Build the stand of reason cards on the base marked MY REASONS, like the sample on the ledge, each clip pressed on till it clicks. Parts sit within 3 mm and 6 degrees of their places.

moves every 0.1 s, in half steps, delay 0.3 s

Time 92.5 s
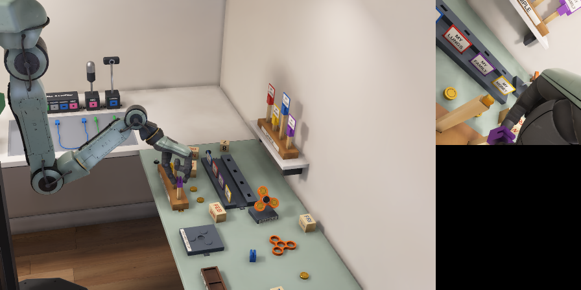C530 R486764648512596475598492517009t521536648i523574650m508554576r486552568e380755631

R502482501t499501500i499500500m500499510r501498509
R502476501t499504500i500496500r500499506
R499476502t500505500
R499484502i500495500
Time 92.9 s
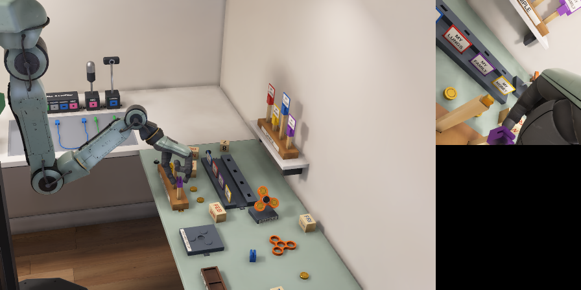C530 R486763648512596475598492517011t520535649i521576650m508553582r487549574e381755631

R502492501t500504500i500495500
R500500500t499504500i500495500
R500508500i501495500
R498516499t500504500i501495500
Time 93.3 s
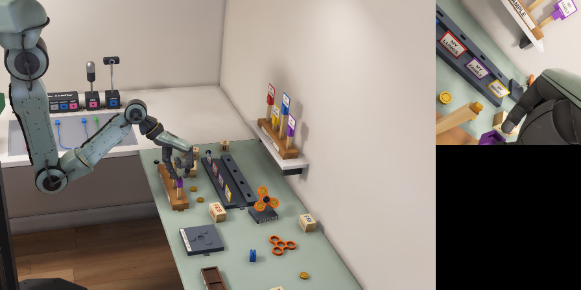C530 R486759648512596475598492517004t520539649i521573650m508552589r487548580e383755632

R498520499t500502500i500495500
R498526499t502505498i501493497m500500499r500500499
R498536499i501493497m500500498r500501498
R498542499t502505498m500500497r500501497
